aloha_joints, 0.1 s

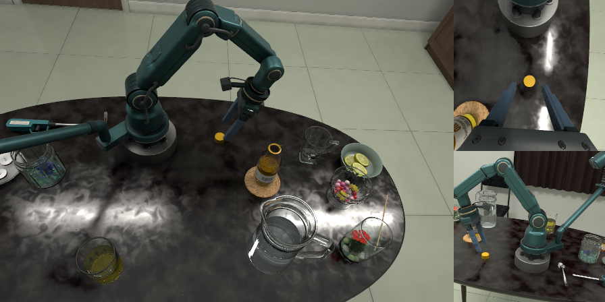R joints -57 32 99 4 70 10, 139 168 57, -25 -26 -93, -71 71 -1, 55. Camera 471 -282 724, -34 47 -81, 73 68 9
[-0.990, 0.557, 1.729, 0.073, 1.220, 0.169, 0.69]

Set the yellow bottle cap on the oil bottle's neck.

[-0.989, 0.561, 1.740, 0.073, 1.205, 0.167, 0.69]
